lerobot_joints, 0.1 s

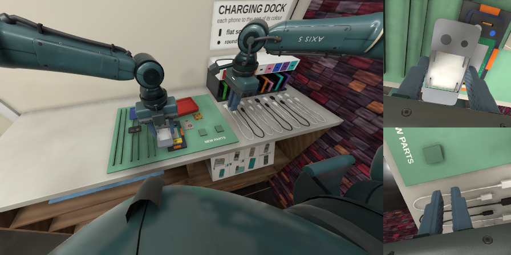R joints 123 55 -118 110 -73 84 -41, 425 -259 108, 1 0 -100, 100 1 1, 12. L joints 118 10 -117 99 117 -66 77, 408 -1 61, -1 -1 -100, 1 -100 1, 49. Torso joints 247. Base. Head -15 47. Camera 106 -21 394, 65 -18 -74, -26 -97 0
{"right_j1.pos": 123.4, "right_j2.pos": 55.3, "right_j3.pos": -117.9, "right_j4.pos": 110.2, "right_j5.pos": -73.0, "right_j6.pos": 83.9, "right_j7.pos": -41.0, "right_grip.pos": 11, "left_j1.pos": 118.2, "left_j2.pos": 10.4, "left_j3.pos": -117.3, "left_j4.pos": 99.1, "left_j5.pos": 116.8, "left_j6.pos": -66.1, "left_j7.pos": 76.7, "left_grip.pos": 44, "t1.pos": 247.3, "forward.pos": 0.0, "left.pos": 0.0, "turn_left.pos": 0.0, "pan.pos": -15.1, "tilt.pos": 47.4}

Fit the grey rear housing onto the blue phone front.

{"right_j1.pos": 123.4, "right_j2.pos": 55.3, "right_j3.pos": -117.9, "right_j4.pos": 110.2, "right_j5.pos": -73.0, "right_j6.pos": 83.9, "right_j7.pos": -41.0, "right_grip.pos": 11, "left_j1.pos": 117.7, "left_j2.pos": 9.3, "left_j3.pos": -117.0, "left_j4.pos": 97.6, "left_j5.pos": 117.0, "left_j6.pos": -66.5, "left_j7.pos": 76.5, "left_grip.pos": 35, "t1.pos": 247.3, "forward.pos": -0.1, "left.pos": -0.2, "turn_left.pos": 0.0, "pan.pos": -15.0, "tilt.pos": 47.4}
